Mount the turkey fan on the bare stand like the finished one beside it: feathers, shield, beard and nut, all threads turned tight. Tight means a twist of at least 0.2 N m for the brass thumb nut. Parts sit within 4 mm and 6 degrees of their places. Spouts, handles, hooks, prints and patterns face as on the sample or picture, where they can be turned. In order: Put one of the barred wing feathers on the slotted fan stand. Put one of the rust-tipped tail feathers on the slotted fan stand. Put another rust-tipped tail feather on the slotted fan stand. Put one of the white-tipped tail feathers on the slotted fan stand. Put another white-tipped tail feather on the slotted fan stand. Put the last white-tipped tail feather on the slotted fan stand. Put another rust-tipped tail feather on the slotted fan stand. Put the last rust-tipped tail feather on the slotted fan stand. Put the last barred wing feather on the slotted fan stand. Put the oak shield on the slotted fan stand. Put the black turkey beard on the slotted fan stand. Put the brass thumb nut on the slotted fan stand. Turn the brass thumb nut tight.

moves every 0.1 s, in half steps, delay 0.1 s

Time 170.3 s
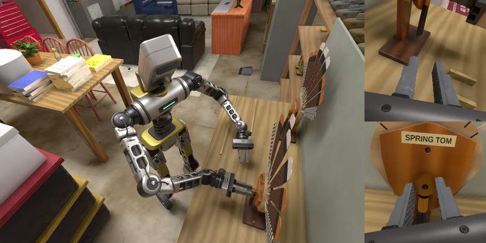C546 R553710335593501464465488407029e441678332 L557725380490534406401500510022e537693498

R502498501598502464500
R502498501596502463500e482532515
R502498501596502463500
R502498501598500464500
R502498501598500464500e486530519
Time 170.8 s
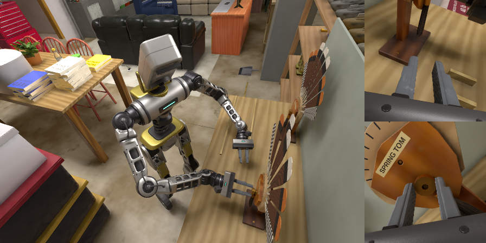C546 R553710335593500464474569432029e436686335 L557725380490534406401500510022e537693498

R502498501598500464500
R502498501598500464500
R502498501598500464500e489530528
R502498501598502464500
R502498501598502464500
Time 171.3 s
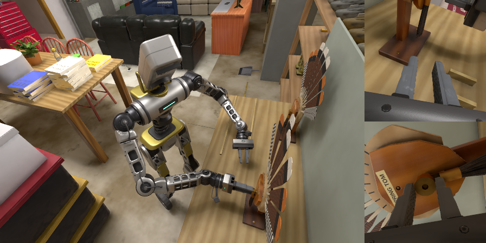C546 R553710335593500464506598517029e432695342 L557725380491534406401500510022e537693498

R502498501598500462500e492530533
R502498501598500462500
R502498501596500463500
R502500501596500463500
R503500499598502464500e499526550
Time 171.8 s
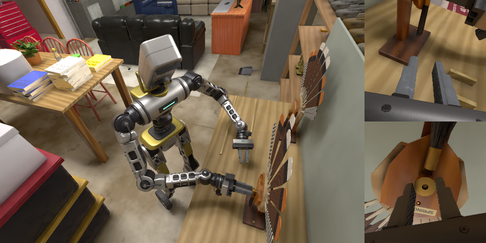C546 R553710335593500465534530589029e430705355 L557725380490534406401500510022e537693498

R502500501598502464500
R502500501598502464500
R502500501598500464500
R502500501598500464500
R502500501598500464500
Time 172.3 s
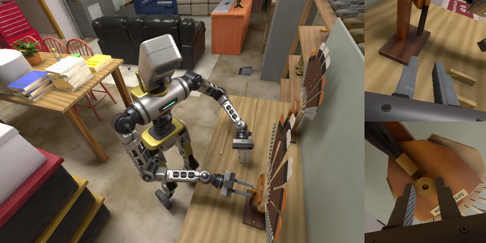C546 R553710335593500464530444578029e431710367 L557725380491534406401500510022e537693498

R502500501595500465500
R502500501595500465500
R502500501598500464500
R502500501598500464500
R502500501595500465500
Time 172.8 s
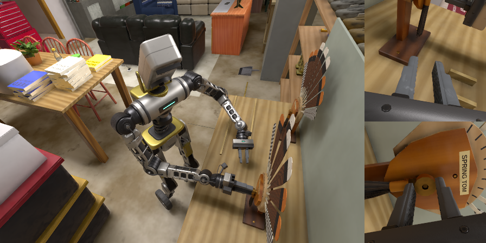C546 R553710335593500464500400499029e433712376 L557725380491534406401500510022e537693498

R502500501595500465500
R502498501593502465500e505500510
R502498501576502472500
R502498501553500479500
R502500501529500488500
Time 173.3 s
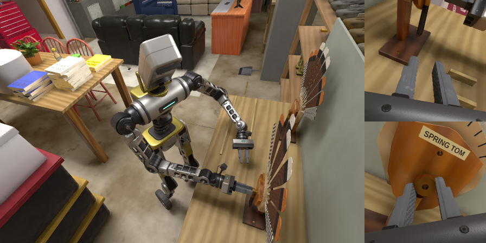C546 R553710335593501464471440425029e434712379 L557725380490534406401500510022e537693498

hold
hold
R502500501498500499510
R502500501498500499507
hold
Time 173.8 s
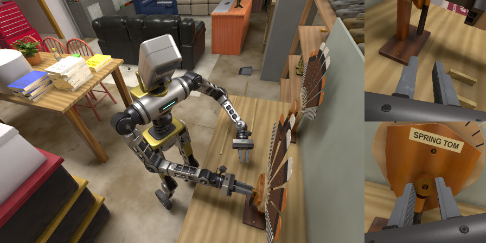C546 R553710335593500464469452418034e434712380 L557725380490534406401500510022e537693498

hold
R498500499492500504500
R498500499459500516500
R497500501421500530500
R497500501405500535500
